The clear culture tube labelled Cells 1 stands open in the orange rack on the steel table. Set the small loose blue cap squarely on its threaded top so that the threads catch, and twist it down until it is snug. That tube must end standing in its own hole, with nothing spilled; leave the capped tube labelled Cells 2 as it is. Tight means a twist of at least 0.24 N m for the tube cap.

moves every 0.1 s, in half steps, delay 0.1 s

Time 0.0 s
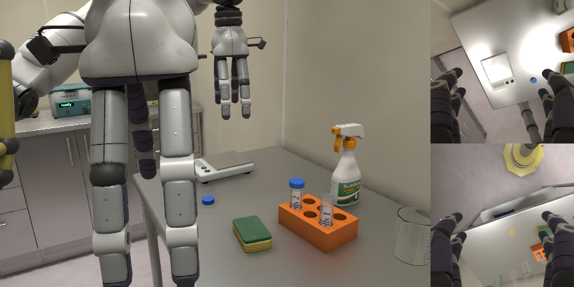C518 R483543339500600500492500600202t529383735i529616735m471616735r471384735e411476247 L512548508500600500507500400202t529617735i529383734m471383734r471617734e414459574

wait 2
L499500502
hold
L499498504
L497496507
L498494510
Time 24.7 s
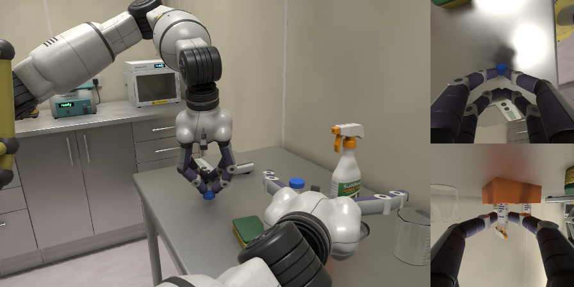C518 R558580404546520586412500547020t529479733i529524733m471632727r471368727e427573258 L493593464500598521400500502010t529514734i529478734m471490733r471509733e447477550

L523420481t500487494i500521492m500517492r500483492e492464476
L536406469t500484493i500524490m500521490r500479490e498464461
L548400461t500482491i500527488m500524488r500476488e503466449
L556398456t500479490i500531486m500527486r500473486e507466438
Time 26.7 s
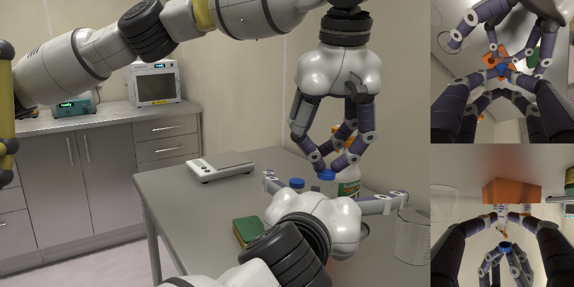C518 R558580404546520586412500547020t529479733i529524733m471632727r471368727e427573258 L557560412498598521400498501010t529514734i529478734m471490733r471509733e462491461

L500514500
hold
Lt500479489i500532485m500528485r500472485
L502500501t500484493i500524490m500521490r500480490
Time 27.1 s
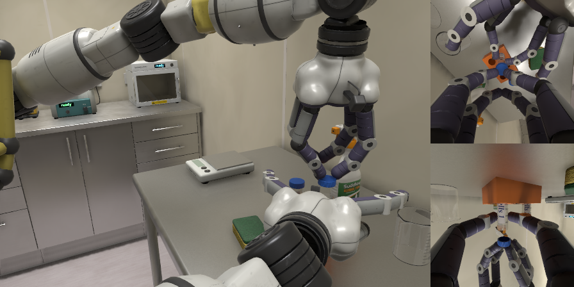C518 R558580404546520586412500547020t529479733i529524733m471632727r471368727e427573258 L557562412500598522400500502010t529514734i529478734m471490733r471509733e463491464

Lt500490495i500516493m500513494r500487494
Lt500490496i500515494m500512495r500488495
hold
hold
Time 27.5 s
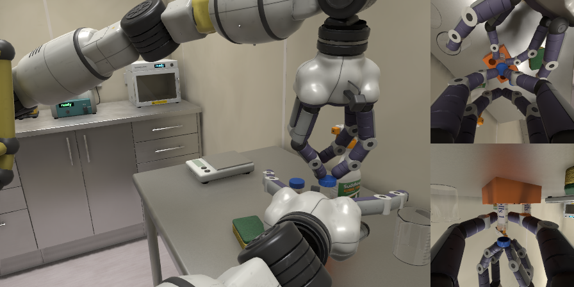C518 R558580404546520586412500547020t529479733i529524733m471632727r471368727e427573258 L557562412500598521400500502010t529514734i529478734m471490733r471510733e463491465

L501510498
L501528496
L502538494
L501530496
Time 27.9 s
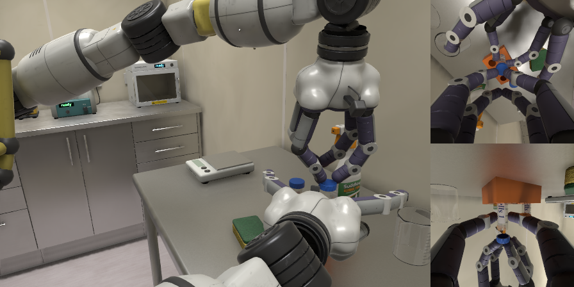C518 R558580404546520586412500547020t529479733i529524733m471632727r471368727e427573258 L557566412500598521400500502010t529514734i529478734m471489733r471510733e463492465

L501516498
Lt500489495i500517493m500515493r500486493
L500504500
L500504500
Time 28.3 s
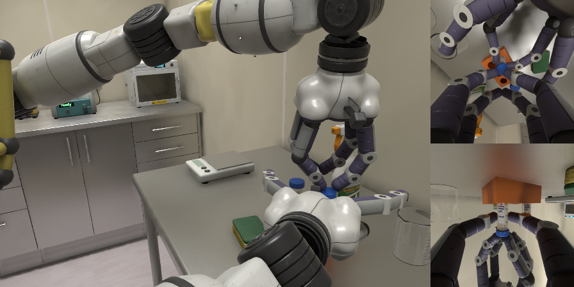C518 R558580404546520586412500547020t529479733i529524733m471632727r471368727e427573258 L557569412500598521400500502010t529514734i529478734m471490733r471510733e464494465

L500504500t501490496i500515494m500513495r500487495
L500504500
L500504500
L498506499
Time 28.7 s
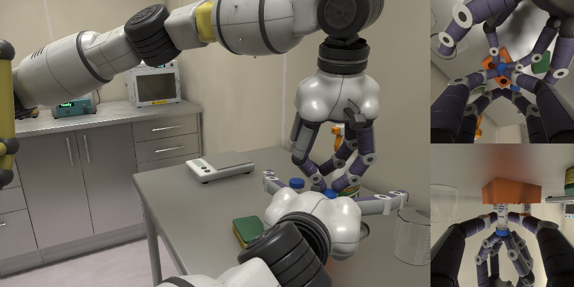C518 R558580404546520586412500547020t529479733i529524733m471632727r471368727e427573258 L557570412500598521400500502010t530514734i529478734m471490734r471510734e464494466

hold
L500504500
L502504501
L500506500
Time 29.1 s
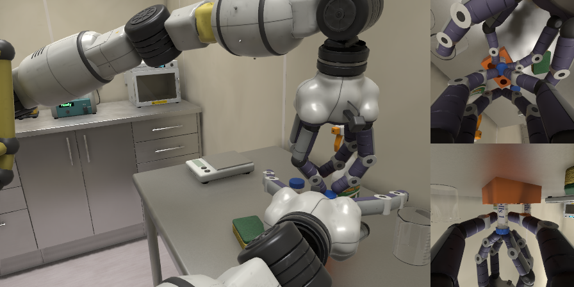C518 R558580404546520586412500547020t529479733i529524733m471632727r471368727e427573258 L557571412500598521400500502010t530514734i529478734m471490734r471510734e464494466

hold
L501506498t500489495i500517493m500515493r500486493
Lt500486493i500520491m500518491r500482491
L500504500t500484492i500524490m500521489r500479489
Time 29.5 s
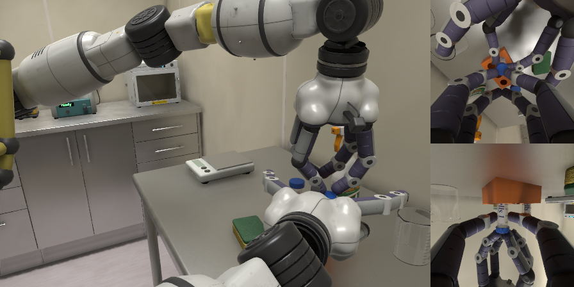C518 R558580404546520586412500547020t530479733i529524733m471632727r471368727e426573258 L557571412500598521400500502010t530514734i529479734m471490733r471510733e464495466

Lt500481491i500527488m500524488r500476488
Lt500479490i500530486m500527486r500473486
Lt500477489i500534484m500530484r500470484
L503504499500508500500
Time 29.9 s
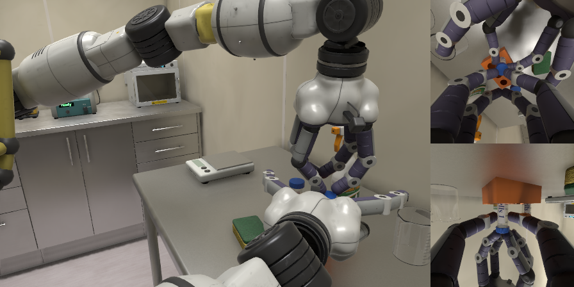C518 R558580404546520586412500547020t530479733i529524733m471632727r471368727e427573258 L557571412500598521400500502010t529514734i529479734m471490733r471509733e464494467

L504504500500522500500
L507504498500542500500
L512506498500560500500
L514506497500574500500e503480542
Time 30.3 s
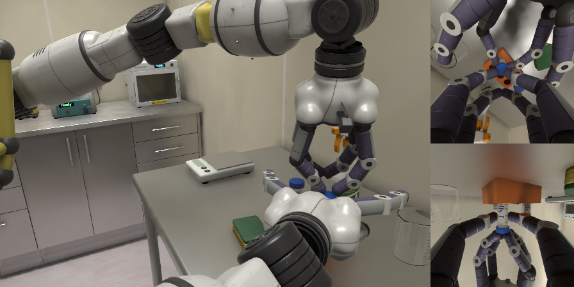C518 R558580404546520586412500547020t530479733i529524733m471632727r471368727e426573258 L559571411505598520403500522010t529514734i529479734m471490733r471509733e465493469

L514506493500584500500e502480548
L513506490500588500500e503484553
L513506488500588500500
L511506487500588500500
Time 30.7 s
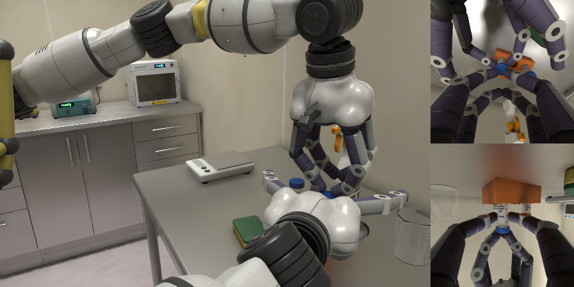C518 R558580404546520586412500547020t530479733i529525733m471632727r471368727e426573258 L562571410516598515432500574010t529514734i529479734m471490733r471509733e465490479

L508506486498588499500e508504557
L506506485498590499500e506504554
L502506484497590501500e508514550
L500506483497590501500e509522547
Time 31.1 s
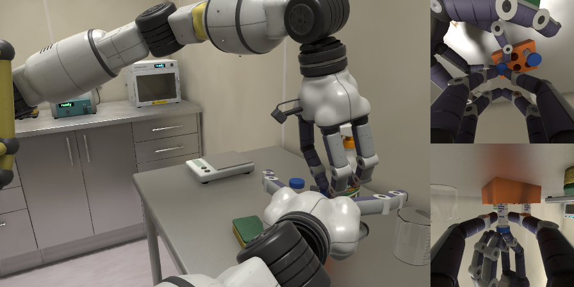C518 R557580404546520586412500547020t529479733i529525733m471632727r471368727e427573258 L564571406521598503490499600010t529514734i529479734m471490733r471509733e466490489

L498506484498588499500e510524540
L494506483498590499500e508526533
L491506484498588499500e510532528
L490506487497588501500e510532519
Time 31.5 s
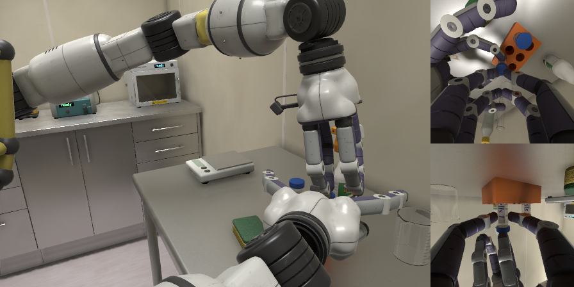C518 R557580404546520586412500547020t529479733i529525733m471632727r471368727e427573258 L563571402518598490552499585010t529514734i529479734m471490733r471509733e468494496

L489506489497588501500e509530510
L486506492497586501500e508528501
L485506494500588500500
L483506495500590500500
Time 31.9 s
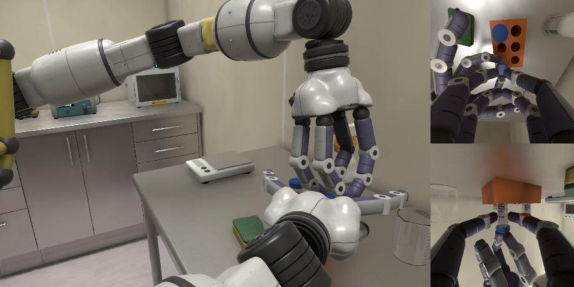C518 R558580404546520586412500547020t529479733i529525733m471632727r471368727e426573258 L560572399508598480593500537010t529514734i529479734m471490733r471509733e469500498

L484506498500588500500
L485506500500582500500e506522464
L486506503500574500500e503510460
L488506504500558500500
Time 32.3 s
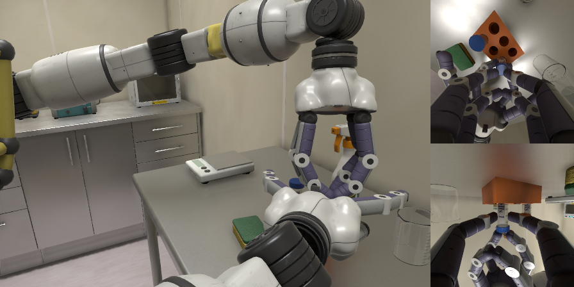C518 R558580404546520586412500547020t529479733i529524733m471632727r471368727e427573258 L556572399495598479597499477010t529514734i529479734m471490733r471509733e470506492

L491506505502544501500
L496506505502528501500
L499506502502514501500
L499506502500504500500
